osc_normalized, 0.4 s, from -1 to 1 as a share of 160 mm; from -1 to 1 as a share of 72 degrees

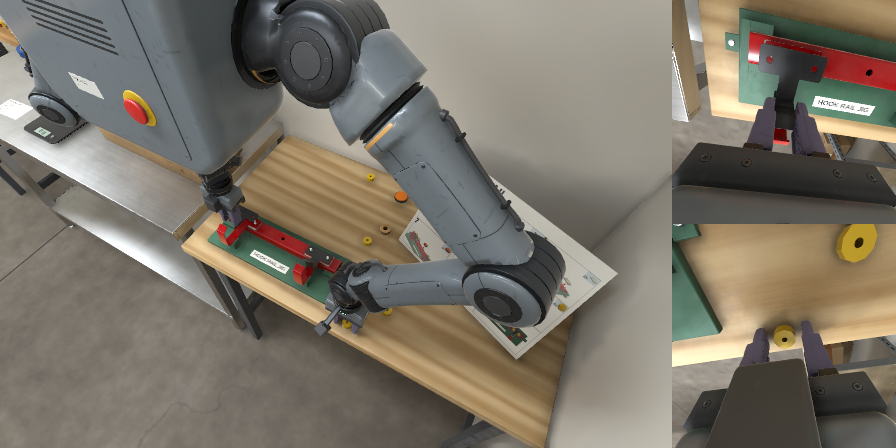R 17 -290 17, -1 0 -100, 0 -100 0, 42. L 86 103 111, 0 0 -100, 0 -100 0, 24. Base. Camera -300 -445 917, 51 30 -81, 50 -87 -1

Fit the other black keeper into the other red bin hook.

[0.000, 0.000, 0.000, 0.000, 0.000, 0.000, 0.11, 0.005, -0.002, -0.046, 0.000, 0.000, 0.000, 1.00, 0.000, 0.000, 0.000]
